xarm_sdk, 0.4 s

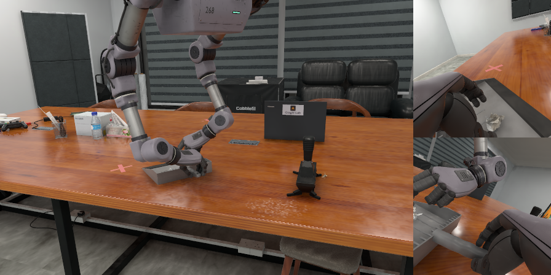R -82 4 807, -10 41 -91, 30 88 36, 20, tips 16 29 125, 22 64 125, 5 64 125, -12 62 122, -31 60 109. L -232 117 816, -42 10 -90, 47 87 -12, 53, tips 15 -13 125, 24 -81 126, 5 -81 126, -11 -40 66, -27 -37 59. Base. Camera 724 -779 1257, -66 70 -27, 73 68 -4
right.set_servo_cartesian([-82.4, 4.2, 806.6, 158.2, -12.0, 166.1])
right.set_gripper_position(177)
right.move_thumb(15.6, 29.4, 124.5)
right.move_index(22.0, 64.4, 125.1)
right.move_middle(5.0, 64.2, 124.8)
right.move_ring(-12.1, 62.2, 121.9)
right.move_little(-30.8, 60.3, 109.5)
left.set_servo_cartesian([-232.3, 117.0, 816.2, -172.3, -24.2, 148.6])
left.set_gripper_position(469)
left.move_thumb(14.7, -12.9, 124.6)
left.move_index(23.5, -80.7, 125.7)
left.move_middle(5.0, -80.9, 125.9)
left.move_ring(-11.3, -39.8, 66.4)
left.move_little(-27.0, -37.4, 59.3)
base.move(0.0, 0.0, 0.0)

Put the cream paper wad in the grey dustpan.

right.set_servo_cartesian([-82.1, 4.7, 806.6, 158.1, -12.0, 166.1])
right.set_gripper_position(47)
right.move_thumb(16.3, 39.5, 122.2)
right.move_index(21.1, 57.8, 123.3)
right.move_middle(5.0, 62.5, 124.1)
right.move_ring(-12.1, 58.9, 120.9)
right.move_little(-31.2, 60.1, 109.5)
left.set_servo_cartesian([-154.7, 157.1, 854.4, -172.4, -21.7, 155.6])
left.set_gripper_position(495)
left.move_thumb(14.7, -11.1, 124.6)
left.move_index(23.5, -82.5, 125.7)
left.move_middle(5.0, -82.7, 125.8)
left.move_ring(-11.3, -39.8, 66.5)
left.move_little(-27.0, -37.3, 59.4)
base.move(0.1, -0.1, 0.0)
